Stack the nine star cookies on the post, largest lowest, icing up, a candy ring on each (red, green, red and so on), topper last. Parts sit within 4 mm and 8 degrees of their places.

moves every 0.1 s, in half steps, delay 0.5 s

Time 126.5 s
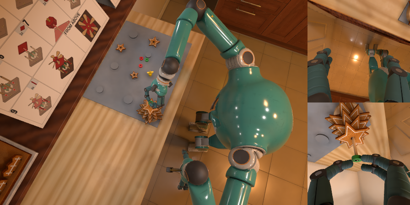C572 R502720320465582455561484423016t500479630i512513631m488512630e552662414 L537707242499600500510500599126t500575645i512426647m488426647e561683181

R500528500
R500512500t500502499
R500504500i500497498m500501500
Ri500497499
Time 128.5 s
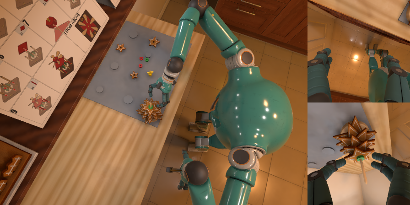C572 R509729333463582456560485421065t500457642i512540643m488540642e561666426 L537707242499600500510500599126t500575645i512426647m488426647e562683181

R495520609503504501500
R495520609503504501500
R493520607504504502500
R493520607504504502500
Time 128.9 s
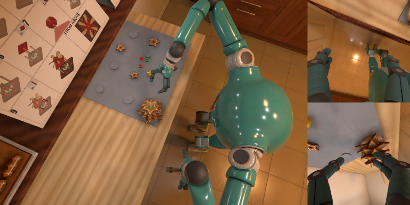C572 R510733359461582459557487419069t500456644i512543645m488543645e578670438 L537707242499600500510500599126t500575645i512426647m488426647e562683181

R496522608503506501500
R496522608503506501500
R498522607504504502500
R498524607504504502500
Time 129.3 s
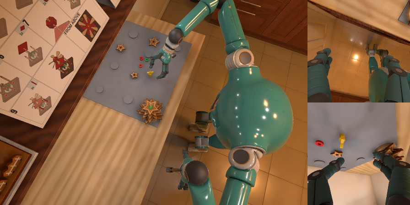C572 R508737380459582461555488417069t500456644i512543645m488543645e593673444 L537707242499600500510500599126t500575645i512426647m488426647e562683181

R498524607
R500524606503504501500
R502526607504504502500
R505528600504504502500
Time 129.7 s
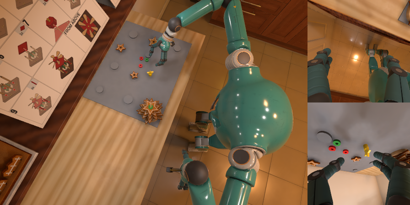C572 R508741403457583464552490415069t500456644i512543645m488543645e602674446 L537707242499600500510500599126t500575645i512426647m488426647e562683181

R505528588503504501500
R506528574503504501500
R504526552
R503522536501502502500
